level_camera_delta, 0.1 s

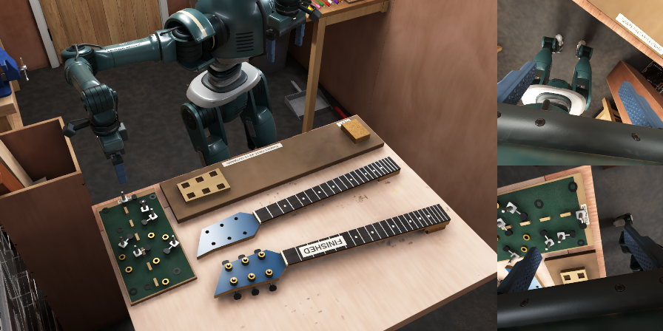R -342 911 887, 0 100 -1, -46 1 89, 110. L 107 791 1237, 0 100 0, -71 0 -71, 110. Base. Camera 2036, 0 72 70, 100 0 0

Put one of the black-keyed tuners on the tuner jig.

R497508498502504501500 L500500500 B500500500
